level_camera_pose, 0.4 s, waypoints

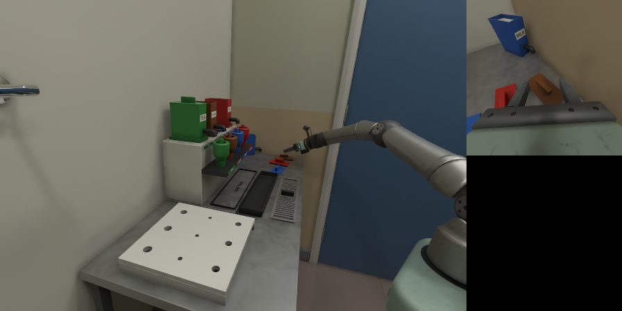R 343 372 1269, -61 48 63, 72 0 69, 62. Base. Camera 437, 1 31 95, 100 -3 0
R586593567439548563572500569062 B500500500

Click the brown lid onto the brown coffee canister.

R582603571440549564573500568062
